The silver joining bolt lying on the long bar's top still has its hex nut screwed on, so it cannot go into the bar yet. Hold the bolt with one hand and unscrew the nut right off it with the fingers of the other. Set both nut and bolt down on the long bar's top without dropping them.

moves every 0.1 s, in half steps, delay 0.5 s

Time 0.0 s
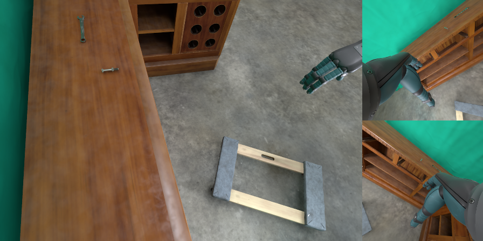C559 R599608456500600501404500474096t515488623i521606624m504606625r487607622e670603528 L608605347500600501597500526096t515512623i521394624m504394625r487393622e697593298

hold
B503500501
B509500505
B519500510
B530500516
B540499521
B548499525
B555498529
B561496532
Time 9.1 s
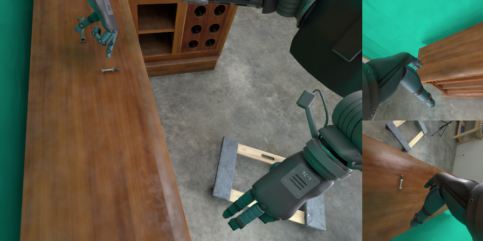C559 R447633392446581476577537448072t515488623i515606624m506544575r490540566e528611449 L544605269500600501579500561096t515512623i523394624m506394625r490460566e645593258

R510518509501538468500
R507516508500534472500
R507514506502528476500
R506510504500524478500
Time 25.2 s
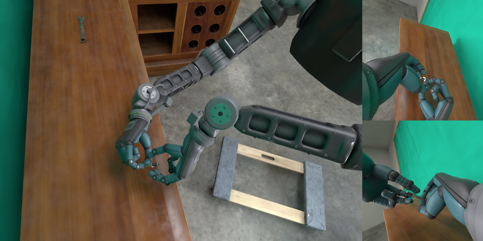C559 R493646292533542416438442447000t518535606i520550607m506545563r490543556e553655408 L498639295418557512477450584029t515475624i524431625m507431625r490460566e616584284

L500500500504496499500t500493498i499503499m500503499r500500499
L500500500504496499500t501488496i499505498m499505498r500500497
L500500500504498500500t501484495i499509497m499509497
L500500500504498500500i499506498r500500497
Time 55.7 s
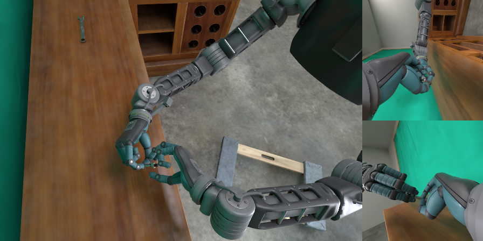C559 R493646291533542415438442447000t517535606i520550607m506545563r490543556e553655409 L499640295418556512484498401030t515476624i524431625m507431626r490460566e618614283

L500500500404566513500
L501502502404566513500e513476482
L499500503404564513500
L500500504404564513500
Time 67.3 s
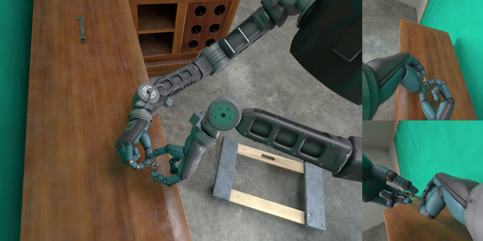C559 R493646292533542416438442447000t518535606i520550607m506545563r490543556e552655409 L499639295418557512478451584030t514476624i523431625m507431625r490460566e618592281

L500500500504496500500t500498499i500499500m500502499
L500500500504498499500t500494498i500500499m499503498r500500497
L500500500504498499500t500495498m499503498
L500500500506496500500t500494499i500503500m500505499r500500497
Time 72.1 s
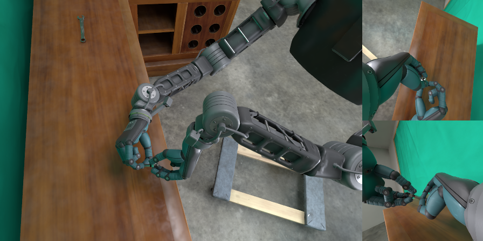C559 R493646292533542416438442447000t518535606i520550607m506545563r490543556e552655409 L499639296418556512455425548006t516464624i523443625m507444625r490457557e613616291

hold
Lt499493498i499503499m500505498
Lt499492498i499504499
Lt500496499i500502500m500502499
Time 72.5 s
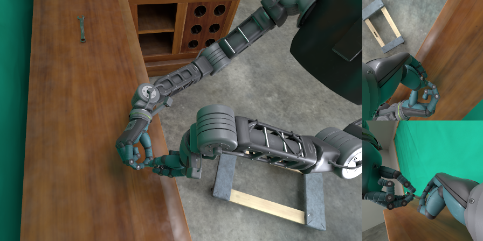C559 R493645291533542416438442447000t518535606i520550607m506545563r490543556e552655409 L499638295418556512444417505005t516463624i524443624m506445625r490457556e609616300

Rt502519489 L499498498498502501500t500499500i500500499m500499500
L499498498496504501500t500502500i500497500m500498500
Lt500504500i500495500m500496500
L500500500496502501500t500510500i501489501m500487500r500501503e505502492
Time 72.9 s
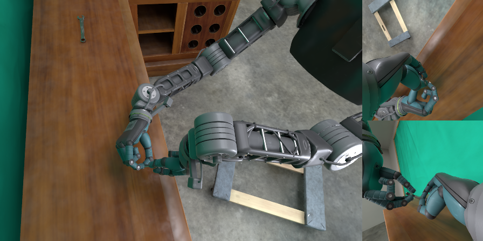C559 R493646291533542416438442447000t518535606i520550607m506545563r490543556e552655409 L499639295418557512443418496005t515464624i524443624m506445625r490457556e608617303

L500500500494502500500t500510500i500490501m500486500r500502506e505498490
L500500500482512503500t500506500i500494501m500490500r500502507e507500480
L501498502463526505500m500498500r500501506e516506468
L501498502441542507500r500500504e521498449
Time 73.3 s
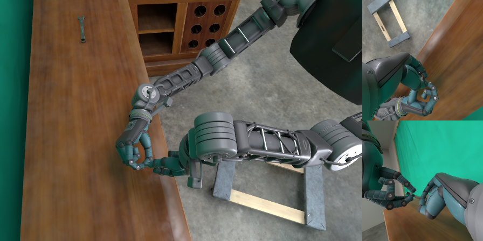C559 R493646291533542416438442447000t518535606i520550607m506545563r490543556e552655409 L499639295418556512443418498008t515465624i524442624m506443625r490457556e608617303

L501502502423554510500r500500503
L500504500412562512500i500499500
L500504504408564511500e539518449
L500500504404566513500
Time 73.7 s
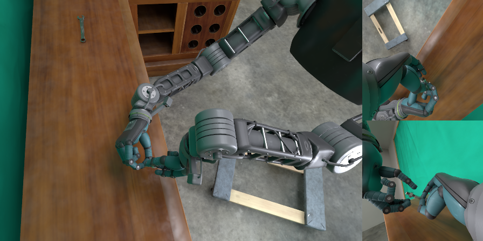C559 R493646292533542416438442447000t518535606i520550607m506545563r490543556e552655409 L499639295418556512444417509030t515475624i524431626m506429625r490460562e610617299

L501500502404566513500
L503500501405566514500
L501500502407566514500e550490440
L501500502406566512500
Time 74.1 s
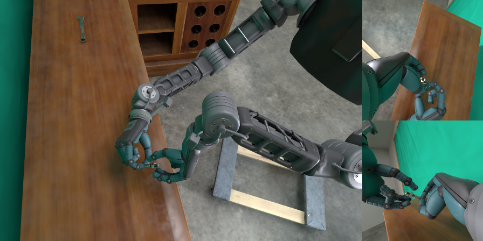C559 R493646291533542416438442447000t518535606i520550607m506545563r490543556e552655409 L499639295418556512461431561029t515475624i524431626m506430625r490460566e614619291

L501500502405566514500e547476448
L501500502405566514500
L502500499405566514500
L500498500411564512500
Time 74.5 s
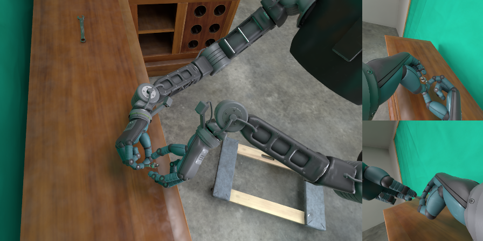C559 R493646292533542416438442447000t518535606i520550607m506545563r490543556e552655409 L499639296418556512511495599030t515475624i524431626m506430625r490460566e625620277

L500498500419558511500
L498496501427552510500e529552498
L499498498440542510500
L500500496453532507500e519606533
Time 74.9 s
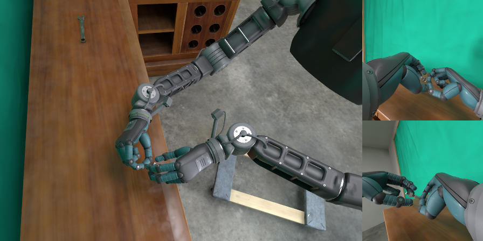C559 R493646292533542416438442447000t518535606i520550607m506545563r490543556e552655409 L500639296418557511549558566030t515475624i524431626m506430625r490460566e634616268

L498496494462526506500e509608552
L499500492463526505500e498594558
L501504491462526506500e489560549
L500500496445538508500e473520536
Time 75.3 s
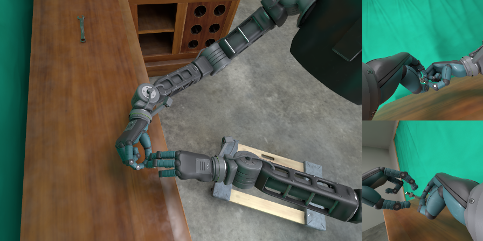C559 R493646291533542416438442447000t518535606i520550607m506545563r490543556e552655409 L500639297419557512558582502030t515475624i524431626m506430625r490460566e640623266

L499498498423554510500
L497496499408564511500
L497498499404566513500
L499498498404566513500
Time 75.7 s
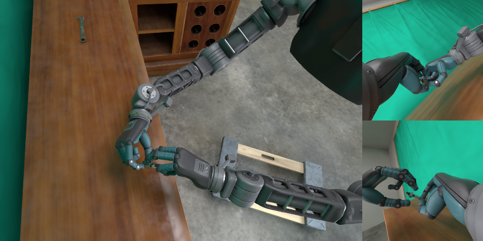C559 R493646292533542416438442447000t518535606i520550607m506545563r490543556e552655409 L500639296419557511551580468030t515475624i524431626m506430625r490460566e640640276

L499498498402566511500
L499496498402566511500
L497498499404566511500
L499500498404566511500
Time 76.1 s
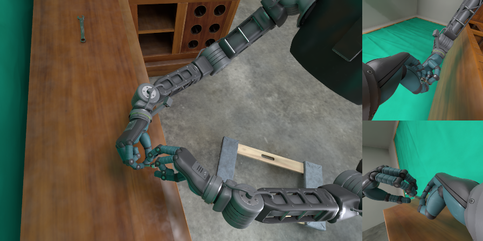C559 R493646292533542416438442447000t518535606i520550607m506545563r490543556e552655409 L500639295418556512528557423030t515475624i524431626m506430625r490460566e633635278

L497498499404566511500
L499498498402566511500
L498498501402566513500
L500500500404564513500
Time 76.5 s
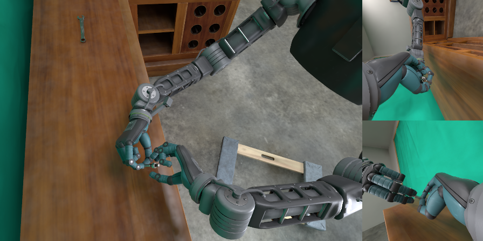C559 R493646291533542415438442447000t518535606i520550607m506545563r490543556e552655409 L500639295418556512477486404030t515475624i524431626m506430625r490460566e617611284

L501500502404564513500
L499498503404564513500
L500500504404566513500
L501502502404566513500e521490471
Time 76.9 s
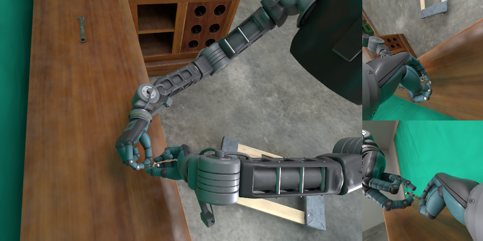C559 R493646292533542416438442447000t518535606i520550607m506545563r490543556e552655409 L500639295418556512448435444030t515475624i524431626m506430625r490460566e612602289

L501502504407564514500
L501502504435544509500
hold
hold
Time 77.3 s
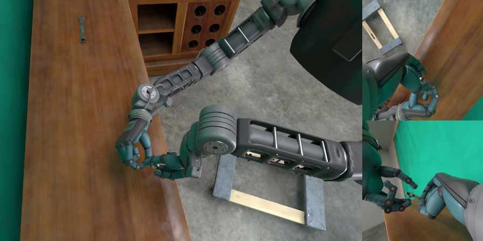C559 R493646292533542416438442447000t518535606i520550607m506545563r490543556e552655409 L500639294418556512447418523030t515475624i524431626m506430625r490460566e614597286

L500500500500500500500
L500500500
Lt500497500i500505500m500504500
L500500500502498499500t500488500i500513500m500512500
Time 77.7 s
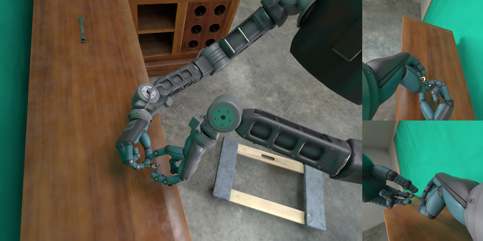C559 R493646292533542416438442447000t518535606i520550607m506545563r490543556e552655409 L500639295418557512477449583030t515475624i524431626m506430625r490460566e618595280

L500500500504498500500t500493500i500507500m500507500
L500500500504496500500t500494499i499503499m500503499r500500499
L500500500504496500500t500496500i499503500m500504500r500501500
L500500500504498499500t500496499i499505499m500503499r500500499
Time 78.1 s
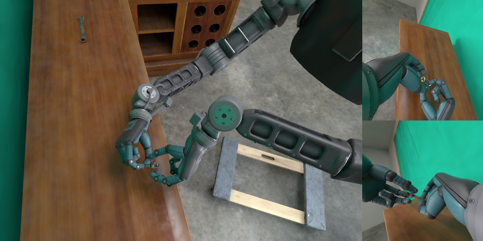C559 R493646292533542416438442447000t518535606i520550607m506545563r490543556e552655409 L500639295418557512478451584030t515475624i524431626m506430625r490460566e618594280

L499500498504498499500t501491497i499508498m500506498r500500498
L499500498504496499500t501488495i499508497m500506497r500500497
L500500500506496500500i499506498m500505498r500500497
L500500500520486497500t501488496i499506498r500500497
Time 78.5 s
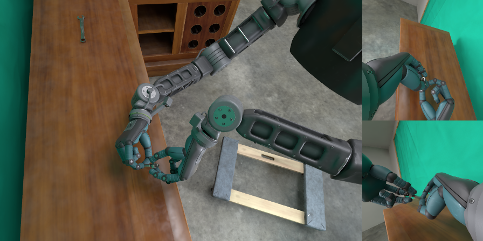C559 R493646291533542416438442447000t518535606i520550607m506545563r490543556e552655409 L500639295418556512477449583013t515467624i524439625m506439625r490460566e618595280

L499498498541472495500r500500497
L499498498565456491500i499507498r500500497
L499498496583442488500m500505498r500499497
L501500497593436486500
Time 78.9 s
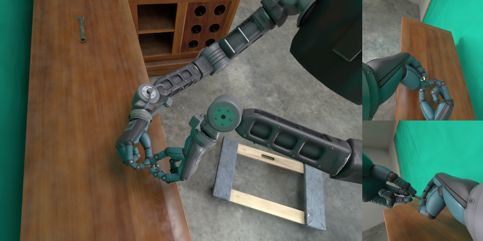C559 R493646291533542416438442447000t518535606i520550607m506545563r490543556e553655409 L500639295418557512475447581007t515464623i523443625m506442624r490460563e618595281

L501500497596434487500
L501500497596434487500m500506498r500499498
L502500499596434487500
L502500499596434487500
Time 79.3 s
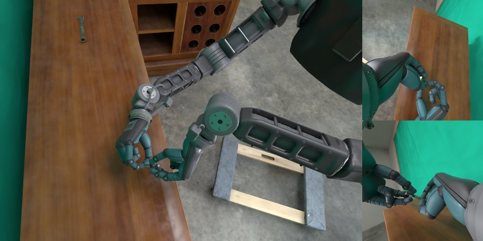C559 R493646291533542416438442447000t518535606i520550607m506545563r490543556e552655409 L500639295418556512460429558006t515464623i524443625m506442625r490460560e616597283

L502502499596434487500r500499499
L502500499596434487500
L502500499596434489500
L502500499596434489500
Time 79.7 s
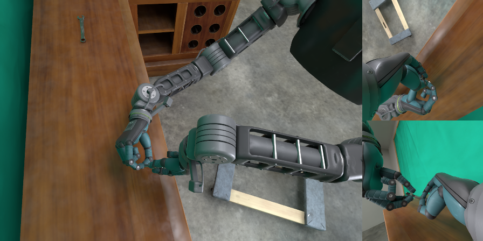C559 R493646291533542416438442447000t518535606i520550607m506545563r490543556e552655409 L500639295418556512443423472005t516463623i524444625m506443625r490458557e612601289

L502502499596434489500
L503502501596434489500
L503500503596434489500
L503500503595434490500
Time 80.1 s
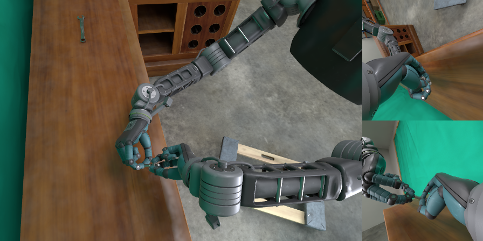C559 R493646292533542416438442447000t518535606i520550607m506545563r490543556e552655409 L500639295419557512461462416005t516463623i524444625m506443625r490457556e614607287

L501500504593434491500
L501498504574448493500
L503498503552466497500
L501496502535476497500
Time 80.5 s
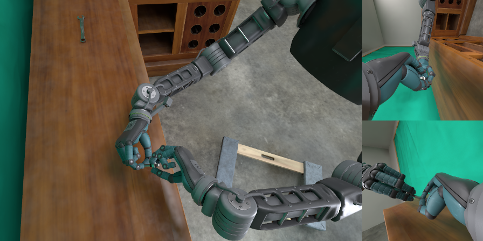C559 R493646291533542416438442447000t518535606i520550607m506545563r490543556e552655409 L500639295419557512512536407005t516463623i524444625m506443625r490457556e629631279

L500498504529478498500
L500496504527480498500e514456456
L501498508529482498500
L501498504533480496500
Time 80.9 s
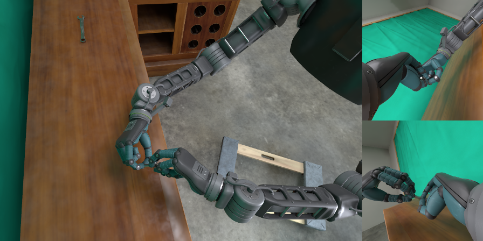C559 R493646292533542416438442447000t517535606i520550607m506545563r490543556e552655409 L500640296419557512544573449005t516463623i524444625m506443625r490457556e637641279

L503498501539474496500e491404459
L501500497545470494500
L501500497546468491500
L501500502550464492500
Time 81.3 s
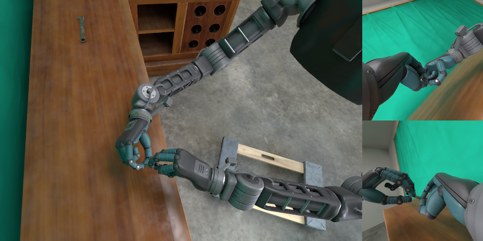C559 R493646292533542416438442447000t517535606i520550607m506545563r490543556e552655409 L500639296418556512552581475005t516463623i524444625m506443625r490457556e641638274

L499498503567452490500e477494513
L499500503585442487500
L498498501595436486500e460518536
L501498502598434487500
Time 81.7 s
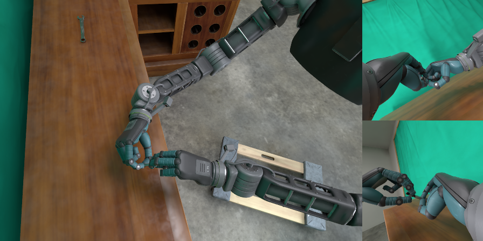C559 R493645292533542415438442447000t517535606i520550607m506545563r490543556e552655409 L500639296418556512557582506005t516463623i524444625m506443625r490457556e640622266

L500498500595432486500e449512551
L500500500595432486500e446502555
L497496499595434486500
L499498496596434487500
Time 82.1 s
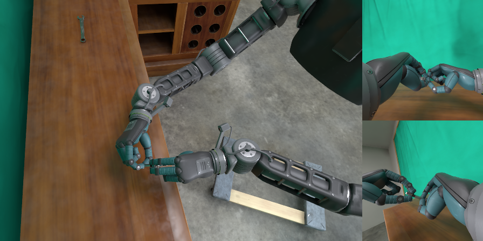C559 R493646291533542416438442447000t518535606i520550607m506545563r490543556e552655409 L500639296418556512551563559005t516463623i524444625m506443625r490457556e636620268

L499498498595434486500e450492561
L499500498595434486500e455464545
L499498498595434486500e462438525
L501498497588438488500e475440512
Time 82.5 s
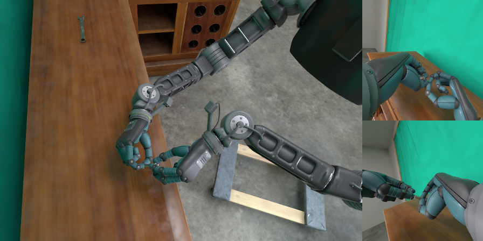C559 R493646291533542416438442447000t518535606i520550607m506545563r490543556e552655409 L500639296418556512510494599005t516463623i524444625m506443625r490457556e623624281

L501496497571450490500e480468520
L501496497555464492500e479504540
L499498498545470494500e475522559
L501502497541470495500i498507498e475526565
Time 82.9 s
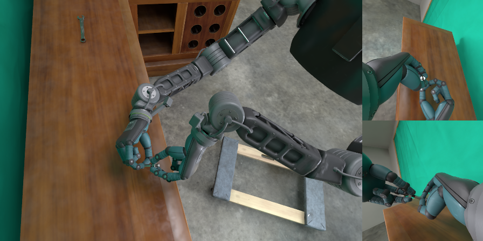C559 R493646292533542416438442447000t518535606i520550607m506545563r490543556e552655409 L499639296418556513471440575005t516463623i524444625m506443625r490457556e616621289

L503502497528480496500
L503502497
L500498496500498500500
hold
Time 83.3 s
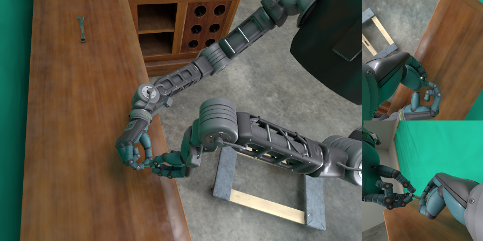C559 R493645291533542415438442447000t518535606i520550607m506545563r490543556e552655409 L500638295418556512447418520005t516463623i524444625m506443625r490457556e611614294

Lt500492498i499505498m500504498
L500498500498500501500t500497499i500502499m500502499
L502498499496502501500t500501500i500499500m500499500
Lt500503500i500497500m500497500
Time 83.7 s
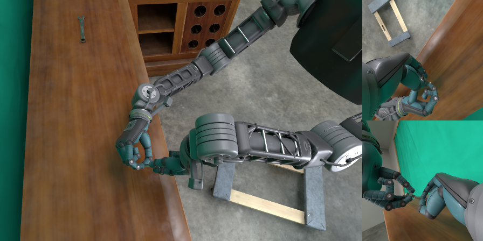C559 R493646291533542416438442447000t517535606i520550607m506545563r490543556e552655409 L500639295418556513443418496005t516463623i524444626m506443625r490457556e608617303

L500500500496502500500t500504500i500495500m500495500
L500500500496502500500t500512500i501486499m500488500r500502504
L498500501494506500500t500510501i499488500m500488500r500501505e505496490
L500500500478516504500t500506500i499492500m500494500r500500506e510502475
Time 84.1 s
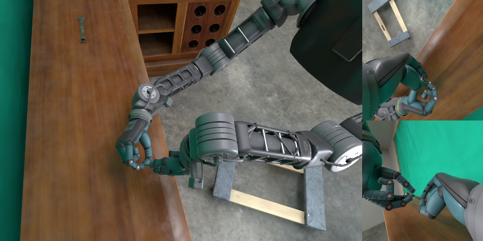C559 R493646291533542416438442447000t518535606i520550607m506545563r490543556e552655409 L500638295418556512443418497006t516464624i524444625m506443625r490457556e608618302

L500498500457530505500i499499500r500501506e517500461
L499500503434546508500e527498447
L499502503419556511500r500501503
L501502502411564512500
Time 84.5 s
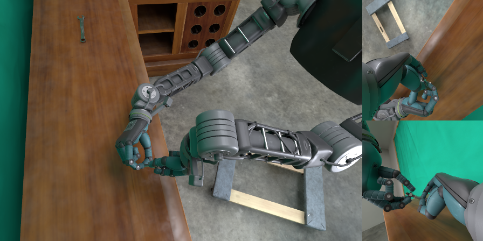C559 R493646292533542416438442447000t517535606i520550607m506545563r490543556e552655409 L500638295418556512443418500023t516472624i525435625m506434625r490458558e608618302

L501502504406566512500r500500501
L501500502404566513500e543510443
L501502502404566513500
L501500502404566513500
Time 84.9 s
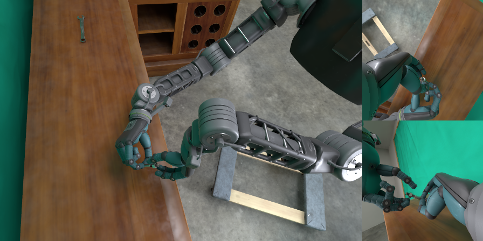C559 R493646292533542416438442447000t517535606i520550607m506545563r490543556e552655409 L499638295418556512450420533030t516475624i523431625m506430625r490459564e611617295

L501500504405566514500e550486440
L501500502407566514500
L502502499407566514500
L500500500405566514500e544480458
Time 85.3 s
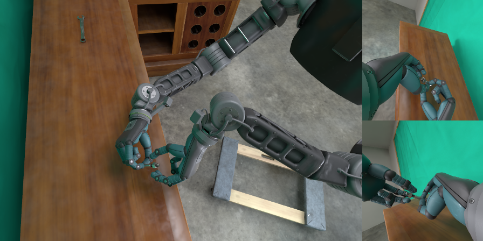C559 R493646292533542416438442447000t517535606i520550607m506545563r490543556e552655409 L500639296418557512491467594030t516475624i523431625m506431625r490460566e621621282

L501498502405566514500
L500496500411562514500
L500498500419558511500e531526486
L500498500429552510500e529564502
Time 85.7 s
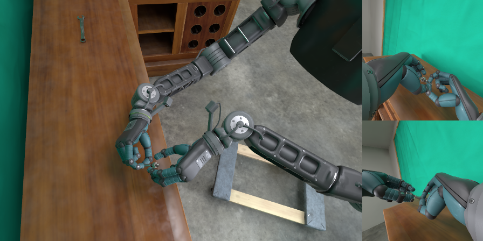C559 R493646292533542416438442447000t517535606i520550607m506545563r490543556e552655409 L500639296419557512536533587030t516475624i523431625m506431625r490460566e631618271

L499500498443540509500e523594521
L500500494455530506500
L499500492460526507500e502602557
L500500489460526507500e493578556
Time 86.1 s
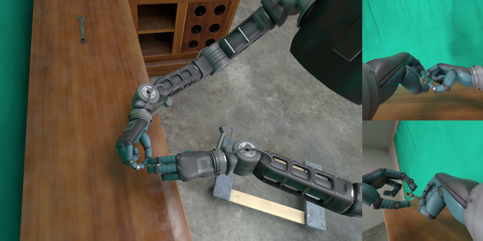C559 R493646292533542416438442447000t517535606i520550607m506545563r490543556e552655409 L500639296418556511556575535030t516475624i523431625m506431625r490460566e637615266

L500500494447538507500
Rt504519490 L499500496424552509500
L497496499411562512500
L497496499404566513500
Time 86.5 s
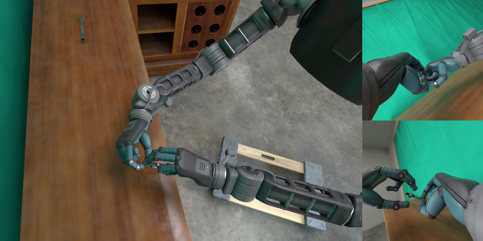C559 R493646292533542416438442447000t517535606i520550607m506545563r490543556e552655409 L500639297419557512555582483030t516475624i523431625m506431625r490460566e641630268

L499496498404566511500
L499498498404566511500
L499498498404568511500
L497498499402568511500
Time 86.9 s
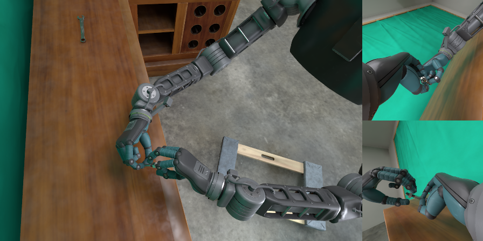C559 R493646292533542416438442447000t518535606i520550607m506545563r490543556e552655409 L500639295418556511535565433030t516475624i523431625m506431625r490460566e634636278

L497498499402566511500
L499500498404564511500
L500498500404564513500
L500498500404566513500
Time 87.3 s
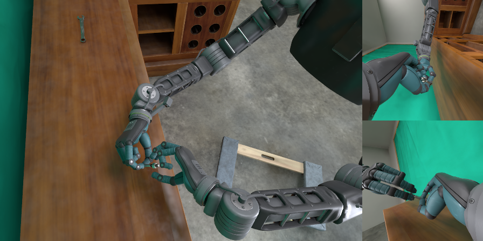C559 R493646291533542415438442447000t518535606i520550607m506545563r490543556e552655409 L500639295418556512491507401030t516475624i523431625m506431625r490460566e620617281

L498498501402566511500
L498500501402564513500
L499500503404564513500
L503502501404564513500
